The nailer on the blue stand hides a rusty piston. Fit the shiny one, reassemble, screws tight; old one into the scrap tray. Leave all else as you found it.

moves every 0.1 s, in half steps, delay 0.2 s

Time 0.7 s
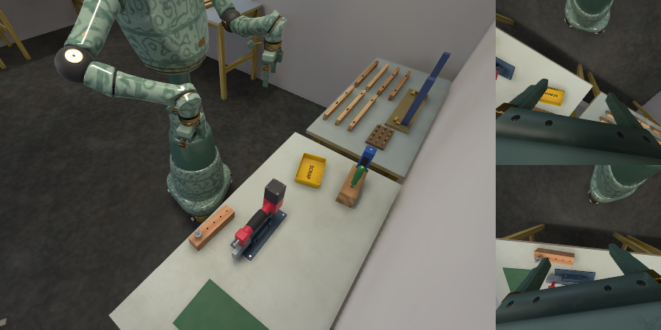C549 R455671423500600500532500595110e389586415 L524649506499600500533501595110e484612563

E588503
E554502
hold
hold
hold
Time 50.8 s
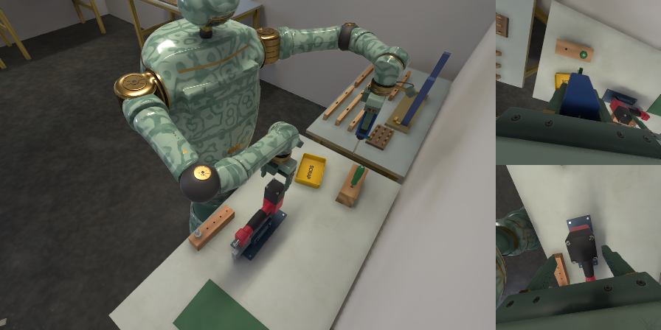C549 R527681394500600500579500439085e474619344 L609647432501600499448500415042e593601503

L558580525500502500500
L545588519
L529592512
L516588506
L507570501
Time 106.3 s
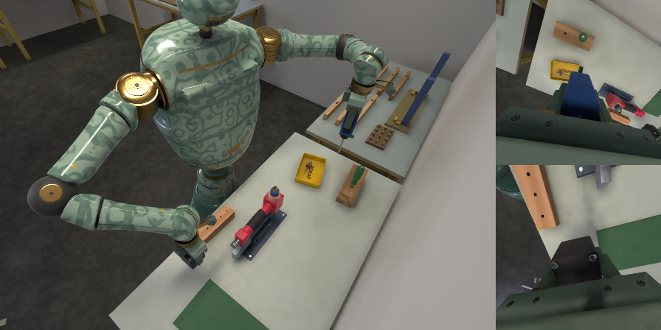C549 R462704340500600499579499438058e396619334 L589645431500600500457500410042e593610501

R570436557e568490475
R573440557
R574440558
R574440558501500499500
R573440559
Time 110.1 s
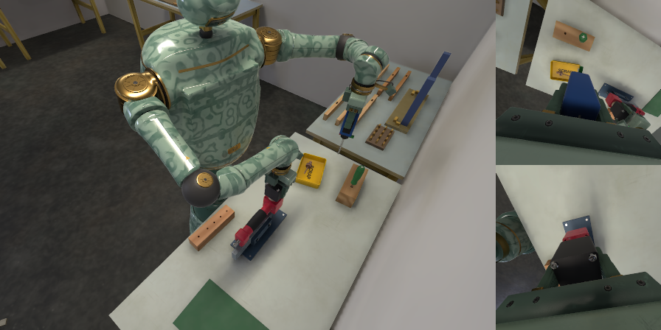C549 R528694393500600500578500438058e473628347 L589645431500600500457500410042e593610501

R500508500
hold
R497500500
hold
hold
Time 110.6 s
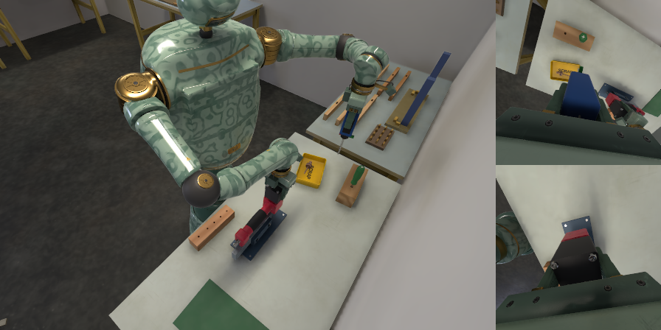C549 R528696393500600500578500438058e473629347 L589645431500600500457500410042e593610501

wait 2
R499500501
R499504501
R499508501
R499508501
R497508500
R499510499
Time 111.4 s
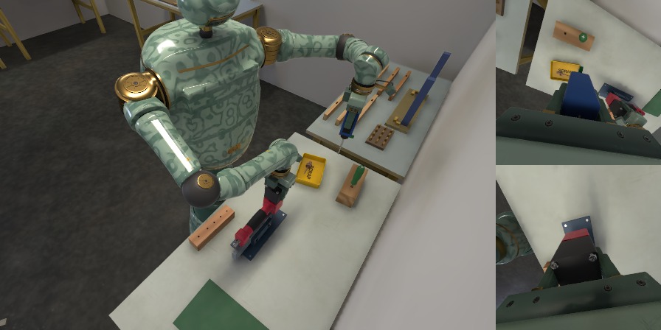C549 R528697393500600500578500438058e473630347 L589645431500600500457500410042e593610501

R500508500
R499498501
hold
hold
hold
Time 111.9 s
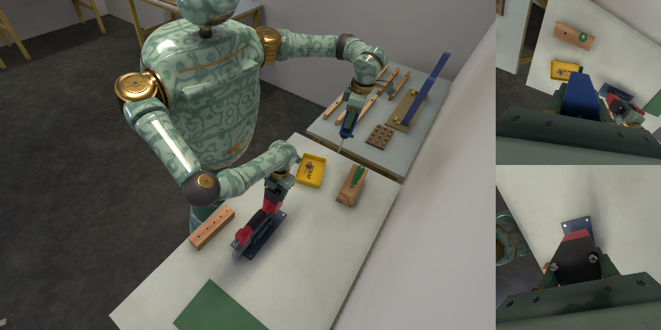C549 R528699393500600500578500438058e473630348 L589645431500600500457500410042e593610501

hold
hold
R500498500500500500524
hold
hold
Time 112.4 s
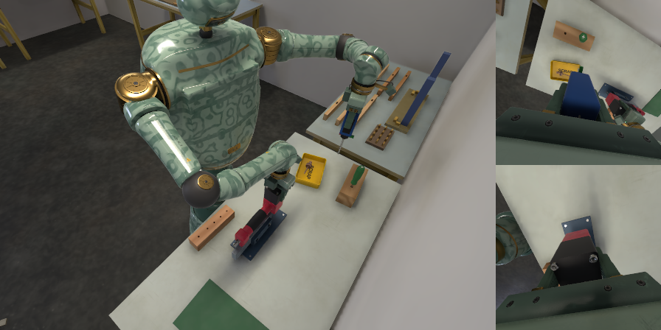C549 R528699393500600500578500438076e473630348 L589645431500600500457500410042e593610501

hold
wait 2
R499484499 L484496494
R500462500 L464492487
R500434500 L439490475
R497416500500500500503 L422488468
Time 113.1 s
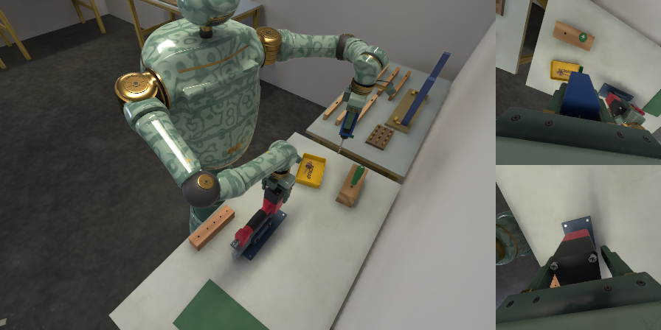C549 R528696392500600500578500438082e473628347 L587645430500600500457500410042e593610499

R493404496 L409488464e506494436
R487404491505498497500 L403488462e504490426
R487422491523496486500 L400486459e502492419
R487446491541494475500 L399486461e495488410
R482460487552492469500 L398486458e490492406
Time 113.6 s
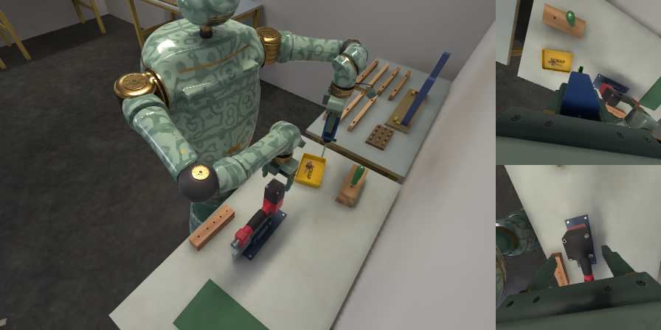C549 R527674392502600503579500439085e469617340 L566643422501600500457501410042e595609481

R478462486553492467500 L400486459499500501500e480496399
R476462484553492467500 L399488461e474488400
R476462484553492467500 L403486462e467484401
R476460482555494466500 L407488463e459492402
R475458480555494466500 L413488465e458498412
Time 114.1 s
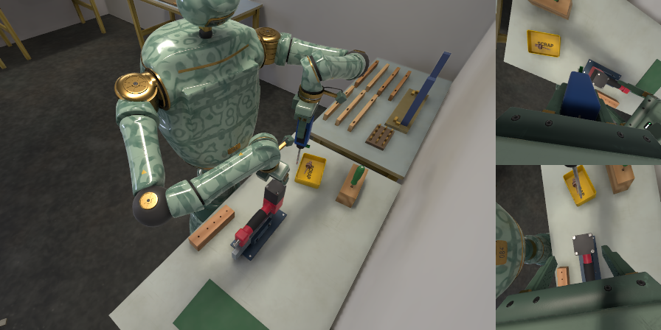C549 R522662388528582550584504446085e440630332 L538639410501600500457500410042e589606456

R473458479555492466500 L433490473e464492436
R473456479555492466500 L456492483e476492460
R475456480552494466500 L478496494e491494484
R476462482548494470500 Le498496496
R482470484537494477500
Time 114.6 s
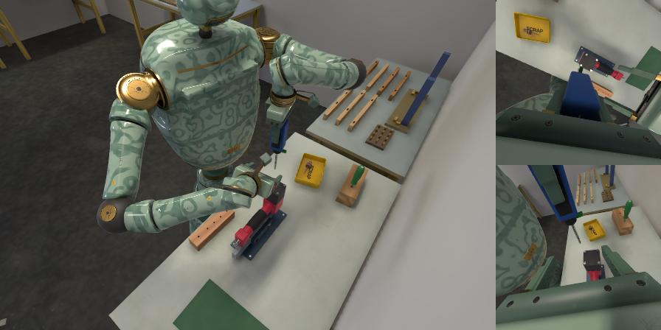C549 R515651382542539582589502454085e420641336 L523638404501600500457500410042e581605441

R488480489525496484500
R494490495512498492500
R499496499505500497500
hold
hold
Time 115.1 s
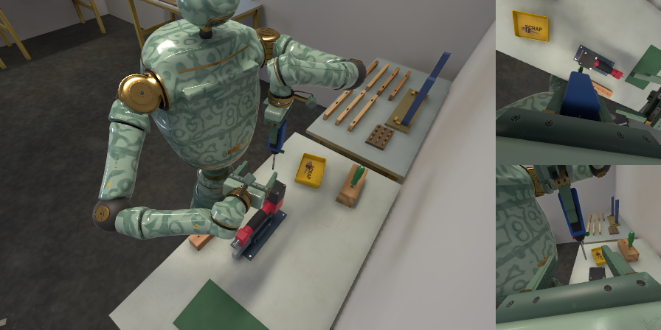C549 R512646379542518589590499457085e416645339 L523638404501600500457500410042e581604441

hold
hold
R499502501
R500502503 L501498501
hold
hold
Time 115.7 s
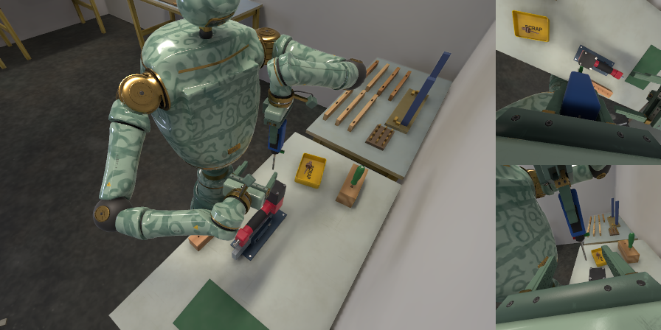C549 R512646380543517589590499457085e416646339 L524638404501600500457500410042e581604441

hold
R507502517
R516504536
R528508562499500501500
R539510580
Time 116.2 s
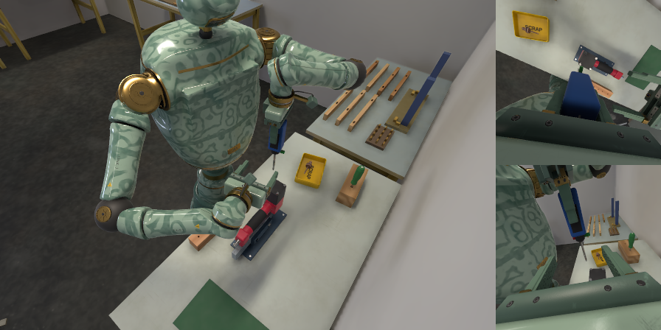C549 R514647383543517589590499457085e418647340 L524638404501600500457500410042e581604441

R542514588
R540514584501500501500
R531512570
R520510553
R505506534
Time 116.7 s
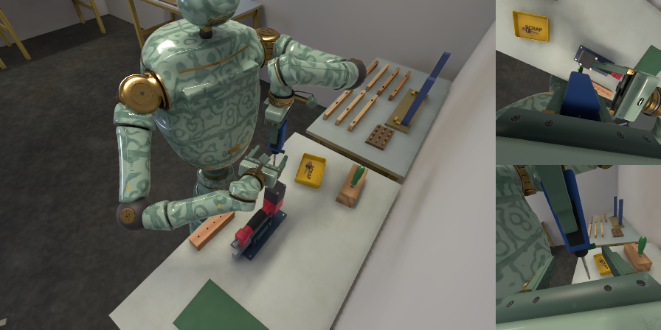C549 R523650403542517589590501457085e429654345 L524638404501600500457500410042e581604441

R490502518
R482498511
R482498508
R486498506 L500498500500500500500
R497500500
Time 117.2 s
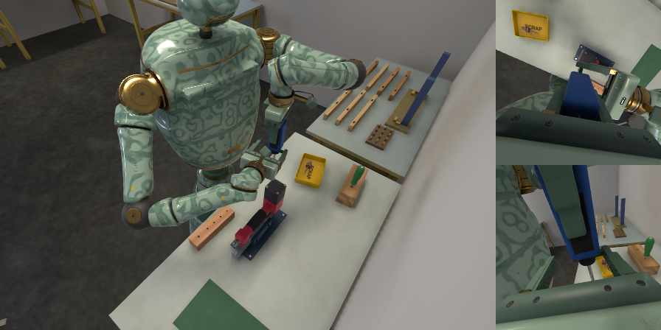C549 R522651409542517589590501457085e428655346 L524638404501600500457500410042e581604441

R507498493
R512496481
R499492462
R481488443
R466486427
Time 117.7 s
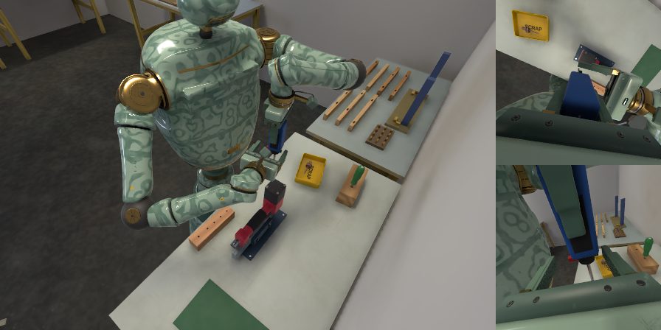C549 R522650405542517589590501457085e428654345 L524638404500600500457500410042e582604441

R458482417
R457482413
R458482415
R461482420
R465482428
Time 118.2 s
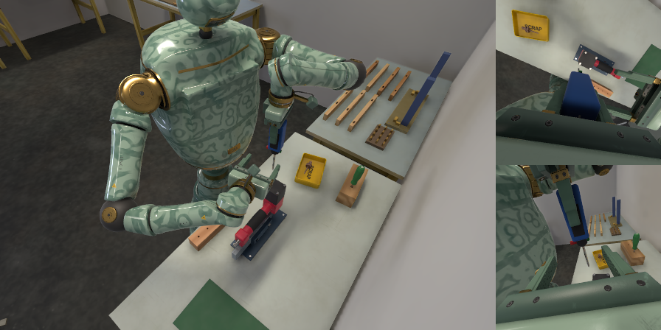C549 R512646383543518589590501457085e417646340 L524638404500600500457500410042e582604441

R473488446
R481492464
R491496484
hold
hold
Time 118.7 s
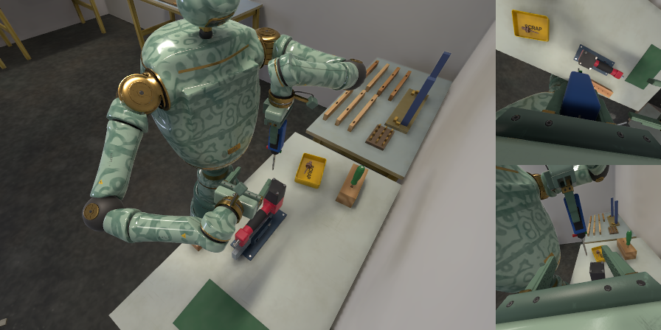C549 R506644371542518589590501457085e412641338 L524638404500600500457500410042e582604441

L505512497
L511530491
L512538489
L508534494
L504518498
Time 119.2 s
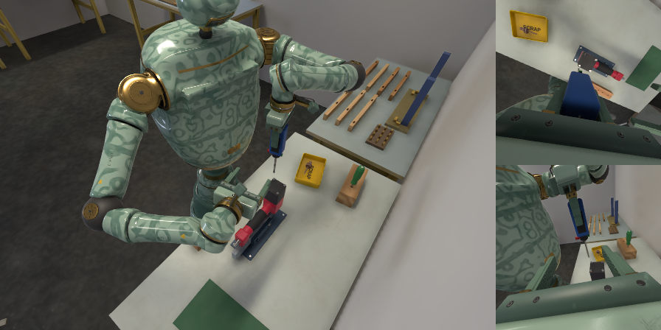C549 R506644371542518589590501457085e412641338 L525644403500600500457500410042e582608443

L500504500
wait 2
L499498501
L499504501
L496510502
L497512500
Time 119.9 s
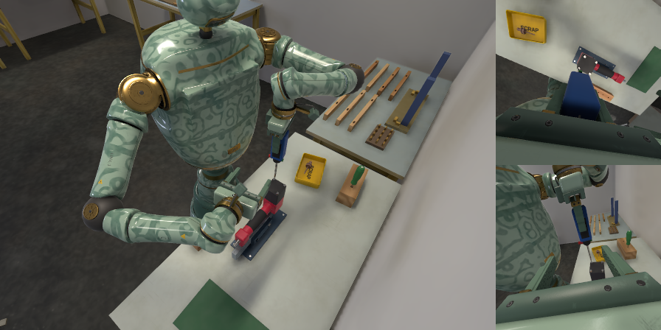C549 R506644371542518589590501457085e412641338 L526647402500600500457500410042e582610443

L499512501
L500512503
hold
hold
hold
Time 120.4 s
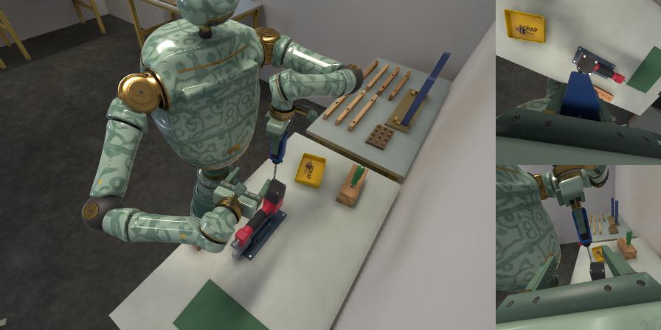C549 R506644371542518589590501457085e412641338 L525648402501600499457499410042e582610443

hold
R500498500
hold
hold
hold
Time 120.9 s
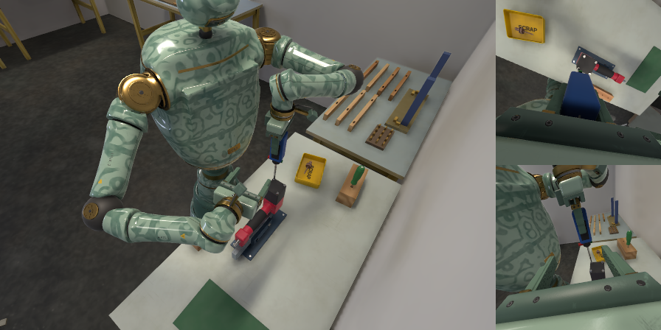C549 R506644371542518589590501457085e412641338 L525648402500600499457499410042e582611443

L500510500
hold
L501512501
hold
hold
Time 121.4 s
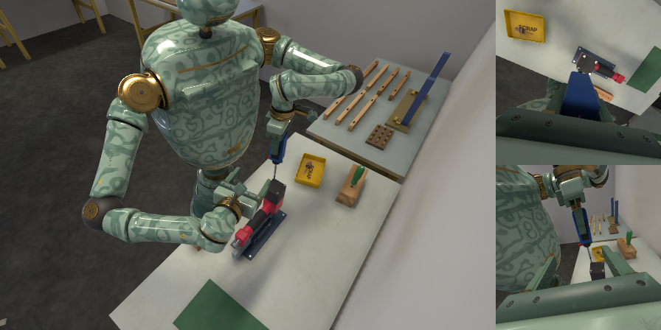C549 R506643371542518589590501457085e412641338 L525648402500600499457500410042e582611443

hold
hold
L500512503
hold
hold
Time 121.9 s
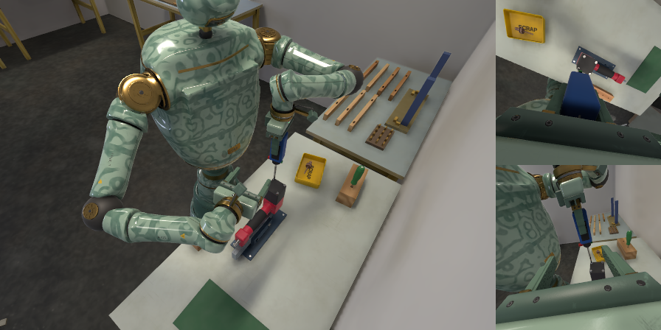C549 R506643371542518589590501457085e412641338 L525648402500600499457499410042e582611443

L500512500
hold
hold
L500512503
hold
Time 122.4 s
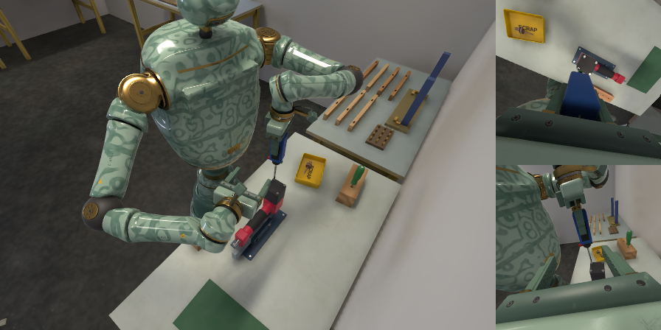C549 R506643371542518589590501457085e412641338 L525649402501600499457500410042e582611443

hold
hold
L499512501
hold
hold
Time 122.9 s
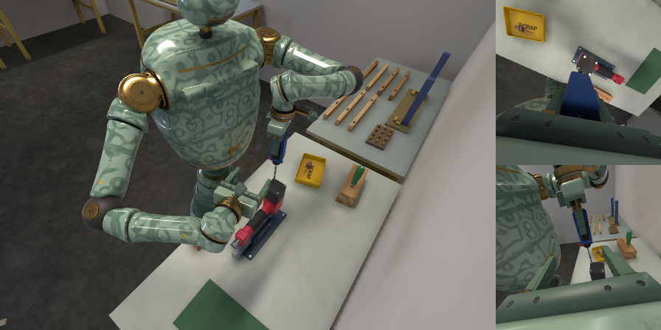C549 R506643371542518589590501457085e412641338 L526649402500600499458499409042e582611443

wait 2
L499498501
L500484497
L503474479
L506468454
L509466433
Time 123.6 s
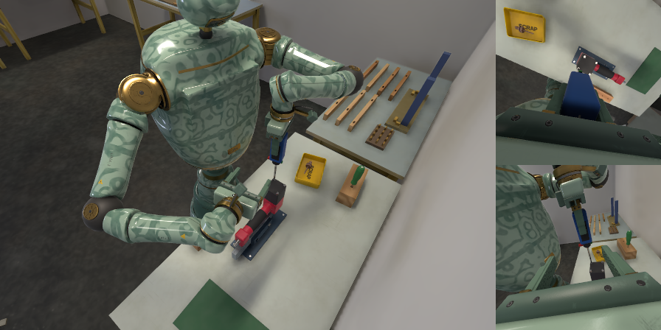C549 R507644371542518589590501457085e412642338 L526649402500600500458500409042e582611442

L509486430
L507504447
L505512470
L502508489
hold
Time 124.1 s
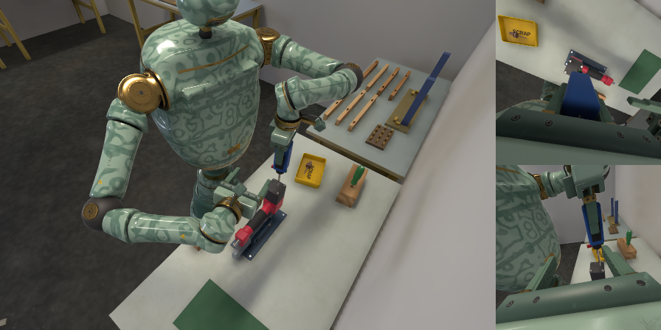C549 R506644371542518589590501457085e412641338 L528646387500600500457500410042e578606436

L499498501
hold
hold
L499504501
L497508500
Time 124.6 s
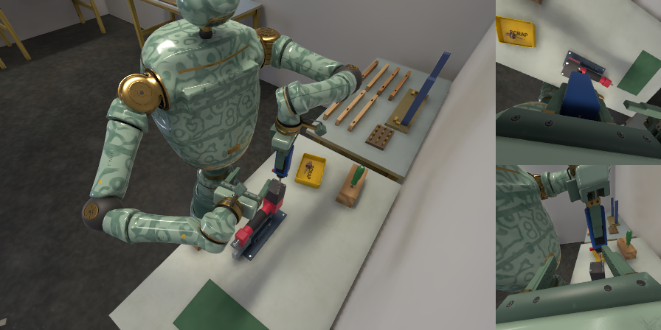C549 R506643371542518589590501457085e412641338 L528647386500600500457500410042e578607436

L497512500
L499514499
L500514500
hold
hold
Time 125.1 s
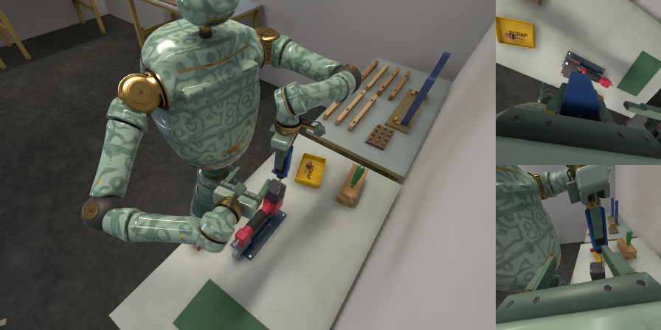C549 R506643371542518589590501457085e412641338 L527647386501600499457499410042e577607436

hold
hold
hold
hold
hold
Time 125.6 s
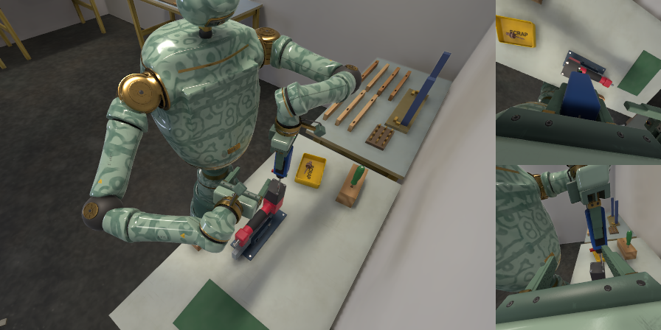C549 R506644371542518589590501457085e412641338 L527647386500600499457499410042e577607436

hold
L503514500
hold
hold
hold
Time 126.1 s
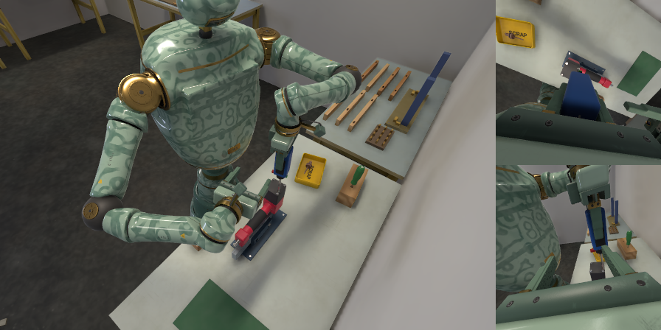C549 R506643371542518589590501457085e412641338 L527648386500600499457499410042e578608436

hold
hold
L499512501
L502514504
hold
